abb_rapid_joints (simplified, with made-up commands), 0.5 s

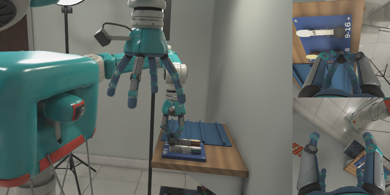R joints 117 56 -75 100 121 -98 -18, 405 -141 257, 0 0 -100, 0 100 0, 126, tips 0 -73 123, 72 0 123, 0 72 123, -72 0 123. L joints 89 68 -80 122 -84 81 -57, 399 228 46, 1 1 -100, -63 -78 -1, 18, tips 0 15 123, 15 0 123, 0 -16 123, -16 0 123. Torso joints 340. Base. Camera 546 -604 355, -28 94 -21, 96 29 3
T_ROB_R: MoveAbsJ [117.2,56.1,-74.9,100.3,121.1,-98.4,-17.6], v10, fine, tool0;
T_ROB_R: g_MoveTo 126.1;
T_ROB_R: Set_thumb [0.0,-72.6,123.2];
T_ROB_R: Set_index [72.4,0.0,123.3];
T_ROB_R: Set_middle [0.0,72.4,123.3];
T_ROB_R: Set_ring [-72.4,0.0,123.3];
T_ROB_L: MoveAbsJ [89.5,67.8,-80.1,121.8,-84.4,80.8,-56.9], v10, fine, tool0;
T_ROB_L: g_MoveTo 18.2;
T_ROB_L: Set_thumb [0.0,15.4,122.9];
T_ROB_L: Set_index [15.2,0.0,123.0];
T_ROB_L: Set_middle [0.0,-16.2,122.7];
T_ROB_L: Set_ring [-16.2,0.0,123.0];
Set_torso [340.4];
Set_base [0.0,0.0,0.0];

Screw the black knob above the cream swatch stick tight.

T_ROB_L: MoveAbsJ [88.3,67.9,-78.6,121.8,-84.6,81.4,-123.5], v20, fine, tool0;
T_ROB_L: g_MoveTo 3.6;
T_ROB_L: Set_thumb [0.0,9.6,120.4];
T_ROB_L: Set_index [6.2,1.0,119.0];
T_ROB_L: Set_middle [0.0,-8.0,118.8];
T_ROB_L: Set_ring [-6.2,1.0,118.1];
